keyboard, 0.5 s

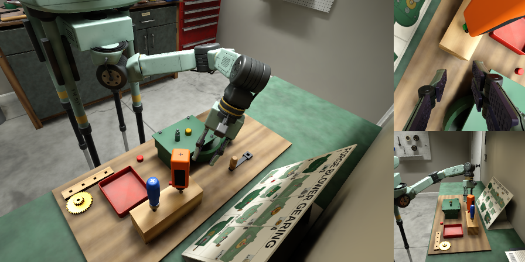R 61 462 404, -30 94 -17, -91 -23 34, 36. Camera 623, 5 68 73, 100 -8 0

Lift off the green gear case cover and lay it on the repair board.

> a35 r19 w67 i3 e16 l11 z64
